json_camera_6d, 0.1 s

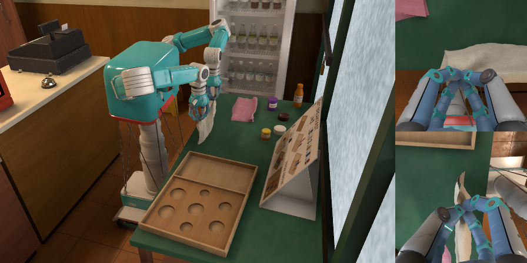R 9 -56 1324, 4 84 54, -44 -48 76, 0, tips 0 0 123, 12 0 119, 0 12 123, -11 0 119. L 73 -161 1471, 3 83 56, 45 48 -75, 3, tips 0 7 121, 8 0 122, 0 -10 121, -4 0 122. Base. Camera 841, -3 -83 -55
{"right": {"position": [0.009, -0.056, 1.324], "rotation": [-0.899, 0.265, -0.349, -0.437, -0.477, 0.763], "gripper": 0.000, "thumb": [0.000, 0.000, 0.123], "index": [0.012, 0.000, 0.119], "middle": [0.000, 0.012, 0.123], "ring": [-0.011, 0.000, 0.119]}, "left": {"position": [0.073, -0.161, 1.471], "rotation": [0.893, -0.273, 0.358, 0.450, 0.485, -0.750], "gripper": 0.003, "thumb": [0.000, 0.007, 0.121], "index": [0.008, 0.000, 0.122], "middle": [0.000, -0.010, 0.121], "ring": [-0.004, 0.000, 0.122]}, "base": [0.000, 0.000, 0.000]}

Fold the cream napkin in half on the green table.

{"right": {"position": [0.015, -0.039, 1.333], "rotation": [-0.899, 0.262, -0.351, -0.437, -0.479, 0.762], "gripper": 0.000, "thumb": [0.000, 0.012, 0.116], "index": [0.005, 0.000, 0.116], "middle": [0.000, -0.005, 0.113], "ring": [-0.006, 0.000, 0.116]}, "left": {"position": [0.079, -0.143, 1.481], "rotation": [0.893, -0.272, 0.359, 0.449, 0.487, -0.749], "gripper": 0.000, "thumb": [0.000, -0.002, 0.117], "index": [-0.006, 0.000, 0.113], "middle": [0.000, 0.002, 0.114], "ring": [0.010, 0.000, 0.113]}, "base": [0.000, 0.000, 0.000]}
